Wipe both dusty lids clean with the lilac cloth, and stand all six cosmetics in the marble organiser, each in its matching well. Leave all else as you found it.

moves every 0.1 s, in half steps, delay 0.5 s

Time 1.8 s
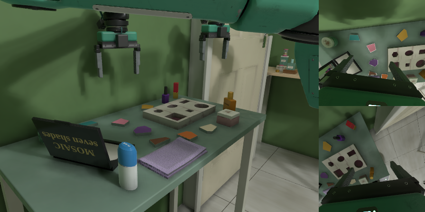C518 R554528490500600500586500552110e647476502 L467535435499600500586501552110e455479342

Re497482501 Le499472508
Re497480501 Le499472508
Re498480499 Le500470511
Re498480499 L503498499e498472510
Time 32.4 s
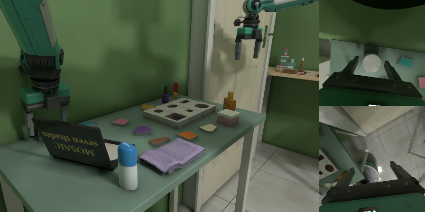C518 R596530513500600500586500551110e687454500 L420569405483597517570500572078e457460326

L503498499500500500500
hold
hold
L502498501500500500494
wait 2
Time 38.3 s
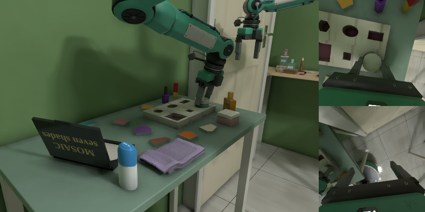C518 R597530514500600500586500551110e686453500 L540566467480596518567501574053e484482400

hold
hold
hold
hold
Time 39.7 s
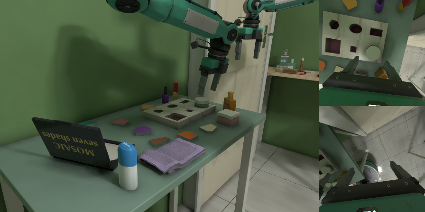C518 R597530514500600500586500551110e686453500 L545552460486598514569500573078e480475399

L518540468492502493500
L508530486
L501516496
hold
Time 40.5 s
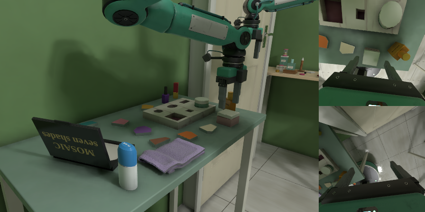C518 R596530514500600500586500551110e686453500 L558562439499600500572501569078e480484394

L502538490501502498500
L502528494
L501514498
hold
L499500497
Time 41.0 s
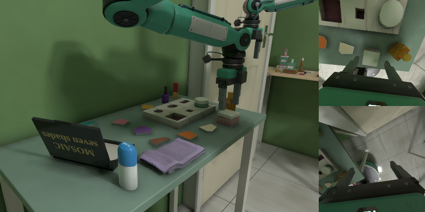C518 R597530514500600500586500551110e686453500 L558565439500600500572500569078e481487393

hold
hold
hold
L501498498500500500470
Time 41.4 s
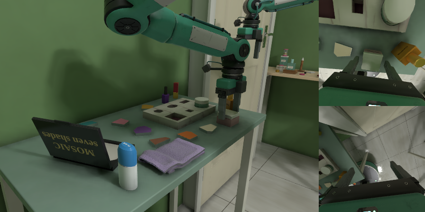C518 R597530514500600500586500551110e686453500 L558570438501600500573499568078e481489392

hold
hold
hold
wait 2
L498498499500500500493
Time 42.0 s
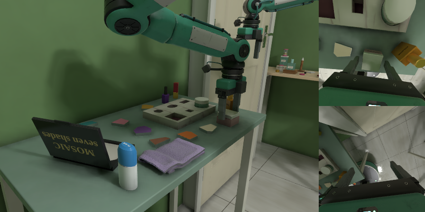C518 R597530514500600500586500551110e686453500 L558570438501600500573499568055e481489392

L498498499500500500504
L501498498
hold
hold
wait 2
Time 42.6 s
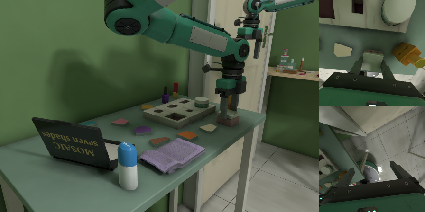C518 R596530514500600500586500551110e686453500 L558570438501600500573500568054e481489392

L496476499e494482504
L488454498e485470501
L462446499500498500500e468462484
L433452496500494500500e457460462
L410464496e448458444
L397476495500496500500e449462436
L393482494500494500500e454464434
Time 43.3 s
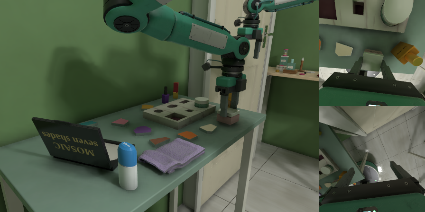C518 R597530514500600500586500551110e686453500 L557565438501600500573499568054e480485392

L394484497e462466437
L399488496500496500500e469470441
L410494496499494502500e476478450
L439510498e488494470
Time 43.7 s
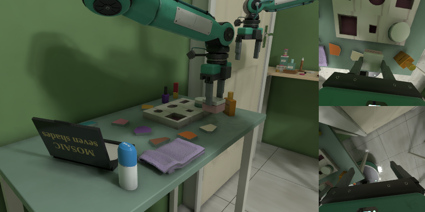C518 R596530514500600500586500551110e686454500 L539557438501600500571499571054e469477381

L471524498e499506491
L493518497
hold
hold
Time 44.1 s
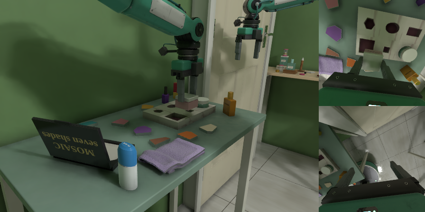C518 R596530513500600500586500551110e686454500 L517555437501600500568500574054e462470368

hold
hold
hold
L503500499
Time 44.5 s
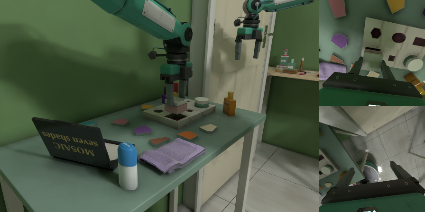C518 R596530514500600500586500551110e686453500 L513558437500600500567500574054e462471366

hold
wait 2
L501506498
L499514497
L500518496
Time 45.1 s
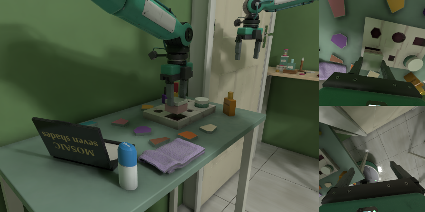C518 R596530514500600500586500551110e686453500 L513559437500600500567500574054e462471366

L501518496
L501516498
L500516500
L501516498
L503516499
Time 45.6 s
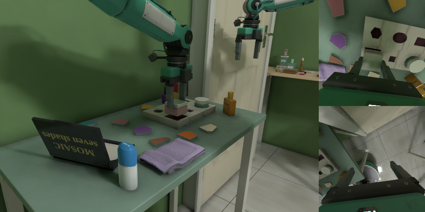C518 R596530514500600500586500551110e686453500 L513562437500600500567500574054e462473366

L501512498
L501510498
hold
L501502498
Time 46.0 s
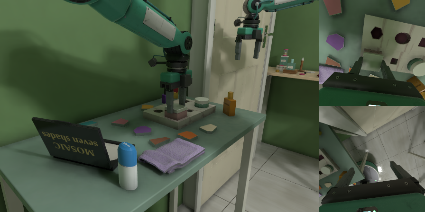C518 R596530514500600500586500551110e686453500 L513566437500600500567500574054e463475367

hold
hold
L501502498500500500513
hold
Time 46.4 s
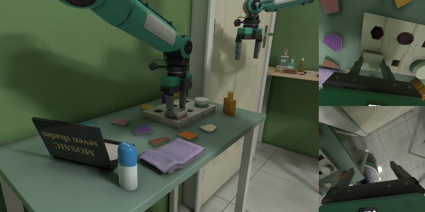C518 R596530513500600500586500551110e686453500 L513568437500600500567500574054e464476367

hold
hold
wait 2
L500476506
L497456520
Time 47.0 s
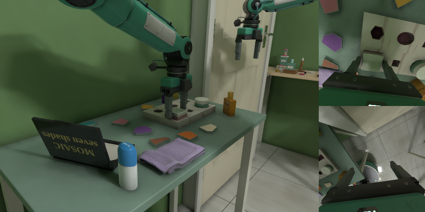C518 R596530514500600500586500551110e686453500 L513568437500600500568500574067e464476367

L494456551e504480534
L491468580500502500500e516484559
L491472599e524488571
L490476601e531496571
L490478601502500501500e535498571
L488478600e540500571
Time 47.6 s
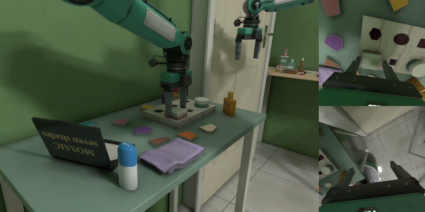C518 R596530513500600500586500551110e686453500 L513562440500600500567500574067e464473370

L487476602e545500573
L489478603502502501500e551496575
L489480596e554498572
L489482586e556498568
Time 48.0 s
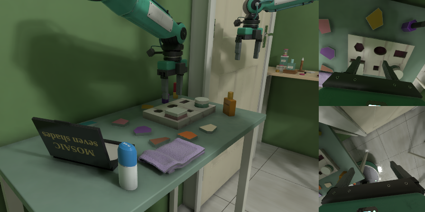C518 R596530514500600500586500551110e686453500 L510557462501600499568500573067e470472385

L493498559
L496510533
L498512510
hold
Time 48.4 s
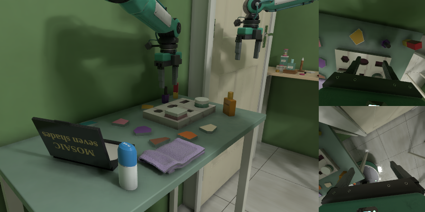C518 R596530514500600500586500551110e686453500 L508552484501600500569500573067e480471401

hold
hold
hold
hold
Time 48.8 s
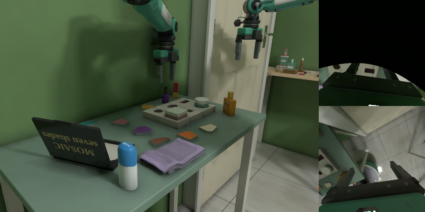C518 R597530514500600500586500551110e687453500 L507553496500600500569500573067e487472408

L500498496
hold
hold
L499498497
hold
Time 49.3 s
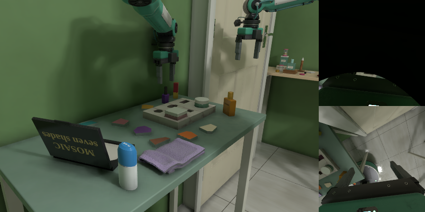C518 R597530514500600500586500551110e687453500 L507553496500600500569500573067e487472408

L500502496500500500487
L500520494
L500542494
L501558496500502500500
L501562498
L501550496
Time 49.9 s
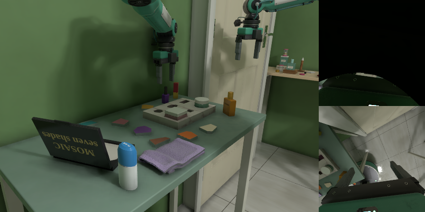C518 R597530514500600500586500551110e687453500 L506553496500600500569500573065e487472408

L501532496
L499514497
L499502497
hold
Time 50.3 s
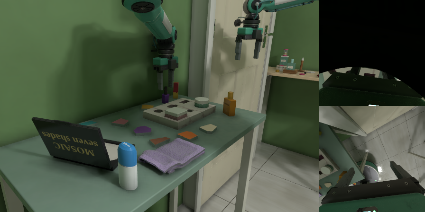C518 R596530514500600500586500551110e687453500 L506563496500600500569500572054e490479408

hold
L499498497500500500470
hold
hold
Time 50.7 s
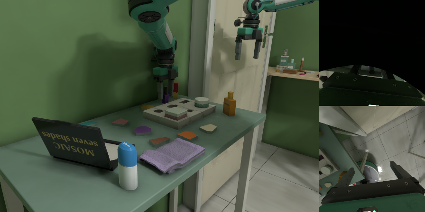C518 R597530514500600500586500551110e687453500 L506570495500600500569500572054e492481409

hold
hold
L501498496500500500494
hold
hold
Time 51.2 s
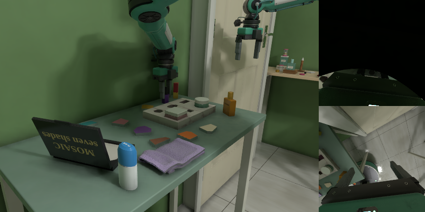C518 R597530514500600500586500551110e687453500 L506570495500600500569500572029e492481409

hold
L500474496502498501500e493484502
L499452487500494500500e476470489
L492444459500484500500e453470467
L487454427498472499500e436476442
L482464406501466498500e429480426
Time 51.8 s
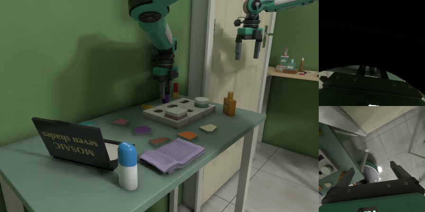C518 R597530514500600500586500551110e687453500 L506570495500600500569500572029e492481409

L481478392499464497500e433484417
L480484388498464499500
L480484390498464499500
L482488395498464499500
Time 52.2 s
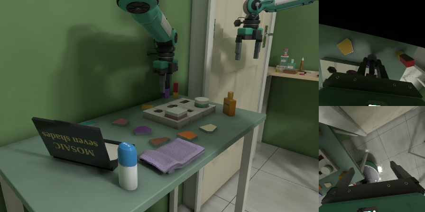C518 R597530514500600500586501551110e687453500 L505560487499600500560500580029e482475401

L485496409498468499500
L491512439498480499500
L496524471
L500518489500498500500
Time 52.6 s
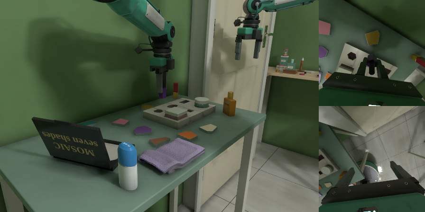C518 R596530514500600500586500551110e687453500 L501556464500600501537499593029e468471381

hold
hold
L501498498
hold
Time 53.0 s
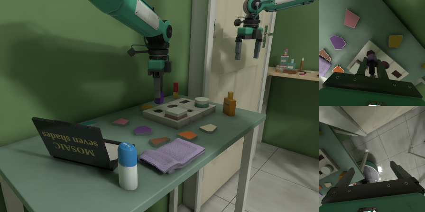C518 R596530513500600500586500551110e687453500 L498558451500600500521500598029e463472370

L500506500500502500500
L500514500
L501518498500502500500e505504510
L501516498
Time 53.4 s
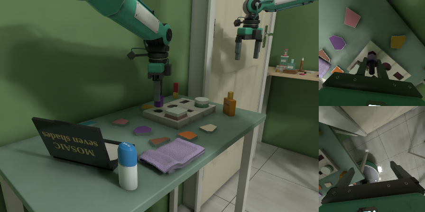C518 R596530513500600500586500551110e686453500 L498559450500600500521500598029e463473369

L500514500
L501516498
L501516498
L501516498
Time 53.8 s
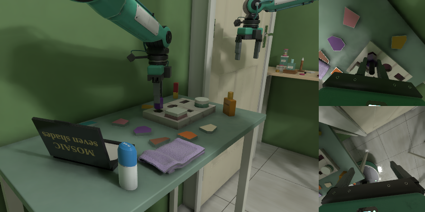C518 R596530514500600500586500551110e686453500 L498562450500600500522500597029e464473370

L501514498
L501510498
L501504498
L501502498
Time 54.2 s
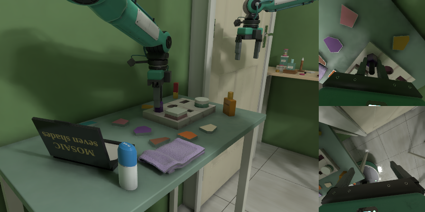C518 R596530514500600500586500551110e686453500 L498566451500600500523500597029e464475371

hold
hold
L501502498500500500514
hold
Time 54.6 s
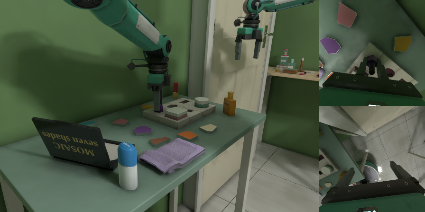C518 R596530513500600500586500551110e686453500 L498568451500600500522500597029e465476371

hold
hold
hold
hold
hold
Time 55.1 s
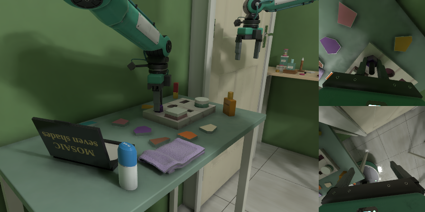C518 R596530514500600500586500551110e686454500 L498569450500600500522500597043e465477371

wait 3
L502474501
L502448501
L502428501
L504422506501500503500e490462503
L514434535503500510500e505466538
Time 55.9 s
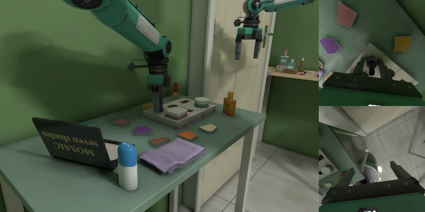C518 R596530514500600500586500551110e686453500 L498569451500600500522500597043e465477371

L527456564503500516500
L537480584502498518500
L539496594504498518500
L541502595506500519500
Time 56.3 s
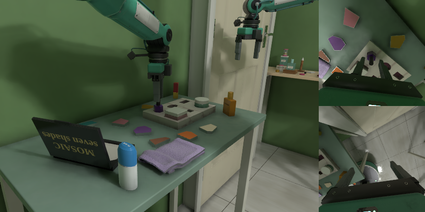C518 R596530513500600500586500551110e686453500 L499555452499600501522499597043e463470370

L542502593505500521500e571504601
L541502595505500521500e579502598
L541502595506500519500e585506592
L541504595506500519500e594508586
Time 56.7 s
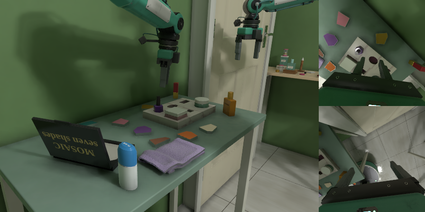C518 R596530514500600500586500551110e686453500 L505549469487599503522500598043e470469388

L539504594506500519500e602510581
L539502589504500517500e607512572
L534504579504500517500e607512562
L518512554504500512500
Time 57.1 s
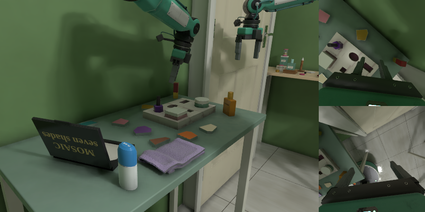C518 R596530514500600500586500551110e686453500 L515550490472596506521500598043e487470409

L502518529504500506500
L494512511
hold
hold
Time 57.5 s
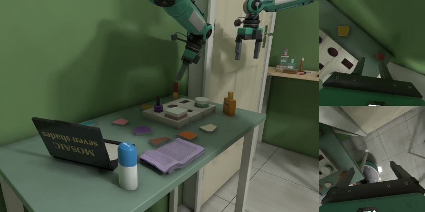C518 R597530514500600500586500551110e687453500 L523551510460591508521501598043e509471424

hold
L493514497499496502503
L484530498499492502500
L479540499
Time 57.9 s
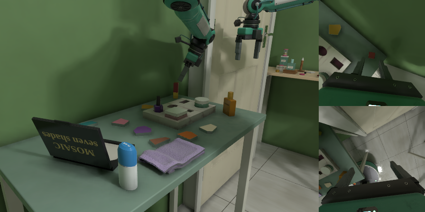C518 R596530514500600500586500551110e686453500 L523554514457590509520500598043e515473427

L477542500
L481538499
L487524500
L493510497
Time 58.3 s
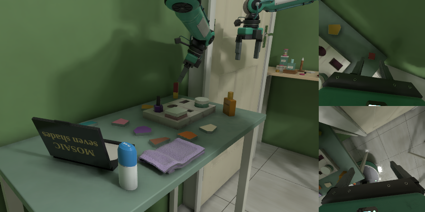C518 R597530514500600500586500551110e687453500 L522557514456590507518501598046e517476427

hold
hold
hold
hold
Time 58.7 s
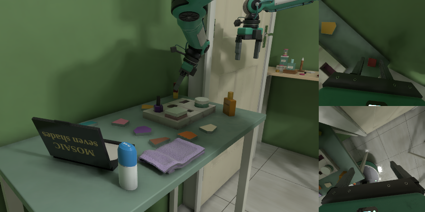C518 R597530514500600500586500551110e686453500 L518565515456590507517501599046e521481427

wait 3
L500496496500500500469
hold
L500498496
hold
hold
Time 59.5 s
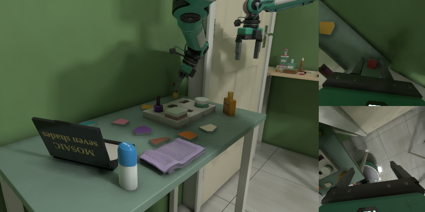C518 R597530514500600500586500551110e686453500 L518566515456590507517500599046e521481427

L500498496501500498494
hold
L499498497500500500500
hold
L500498496
L505488493
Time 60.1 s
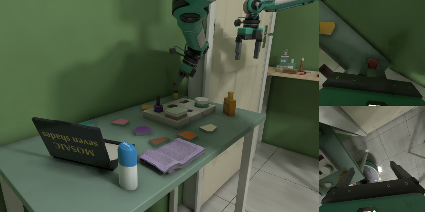C518 R597530514500600500586500551110e686453500 L518565515456590507517500599020e521481426

L510470491
L512456479500506500500e462472494
L512452456500514500500e431464480
L509462431500520500500e413468465
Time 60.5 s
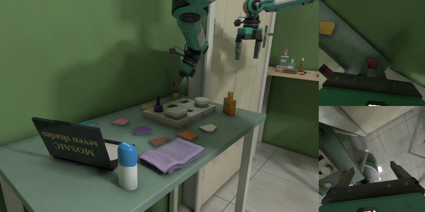C518 R597530514500600500586500551110e686453500 L518565515457590507517500599020e521481426

L508480411498524499500e413478454
L508492400499524497500e415482447
L508496398499524497500e427486449
L510498399498524499500e436490448
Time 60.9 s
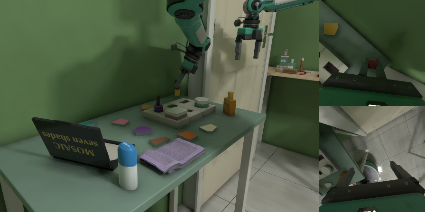C518 R597530514500600500586501551110e686453500 L520559512456590509521500598020e510475424

L509496401500524500500e442490448
L508496400500524500500e447490448
L508496398498524499500e451486449
L509496403498524499500
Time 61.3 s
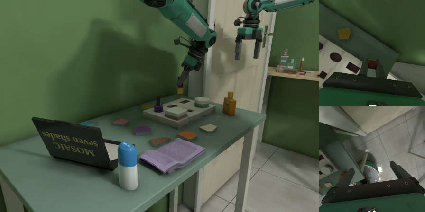C518 R596530514500600500586500551110e687453500 L522555493459590517537500593020e491470413

L509496409500522500500
L507498426500518500500
L505498446498512499500
L503498469498506499500e493492491
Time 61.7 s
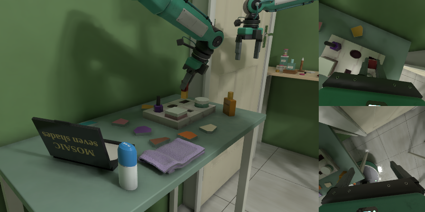C518 R597530514500600500586501551110e687453500 L524555472463590524554500584020e479467401

Le498494499
hold
hold
L501498498
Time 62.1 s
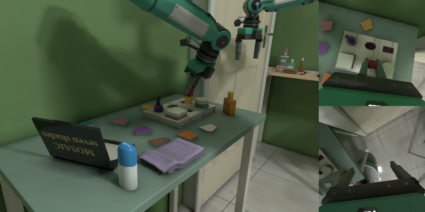C518 R596530513500600500586500551110e687453500 L525554455467590529566500575020e472466392

hold
hold
L503500499
hold
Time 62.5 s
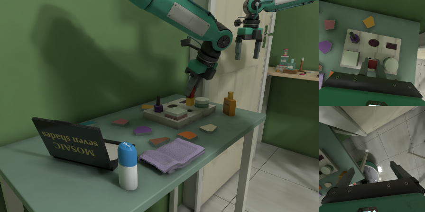C518 R596530514500600500586500551110e686454500 L525554453468590529567500574020e472466392

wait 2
L501506498503504503500
L501514498
L501518498503502503500
L501518498
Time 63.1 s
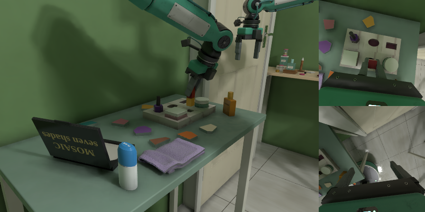C518 R596530514500600500586500551110e686454500 L526554453468590529567500574020e472466392

L501518498
L499516497
L499516497
L501516498
